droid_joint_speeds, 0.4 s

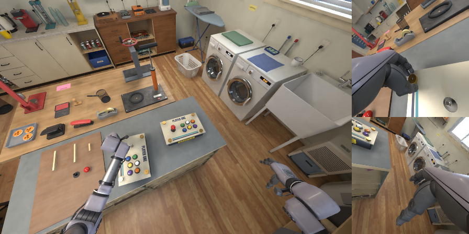R joints -30 65 126 28 -50 44, 398 -420 194, 0 0 -100, 100 0 0, 96, tips 15 -12 123, 26 105 124, 5 106 125, -16 106 122, -40 102 103. L joints -3 19 96 -11 -72 59, 442 458 75, 0 -1 -100, -61 -79 1, 31, tips 15 -24 125, 22 -69 125, 5 -70 125, -11 -40 66, -27 -38 59. Torso joints 775. Base. Head 11 57. Camera 228 14 855, 53 11 -84, 20 -98 0

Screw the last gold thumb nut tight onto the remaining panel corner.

[0.00, -0.01, 0.00, 0.00, 0.00, -0.01, 0.00, 0.000, 0.000, 0.000, 0.000, 0.000, 0.000, 0.000, 0.000, 0.000, 0.000, 0.000, 0.000, 0.000, 0.000, 0.000, 0.61, -0.28, -0.71, -0.47, -1.01, 1.58, 0.68, 0.000, 0.000, 0.000, 0.000, 0.000, 0.000, 0.000, 0.000, 0.000, 0.000, 0.000, 0.000, 0.000, 0.000, 0.000, 0.000, 0.000, 0.000, 0.000, 0.00, 0.00]
